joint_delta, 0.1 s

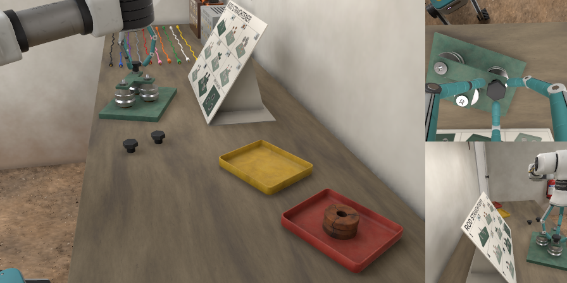R joints 104 6 -83 64 -87 100 -155, 601 100 112, 0 0 -100, 84 55 0, 43, tips 0 -28 199, 24 14 199, -24 14 200. Torso joints 253. Base. Camera 72 -1002 465, 53 71 -46, 80 -60 0

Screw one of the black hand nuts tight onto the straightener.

R499500501499499501376491t500505500i496498501m505497500 B500500500
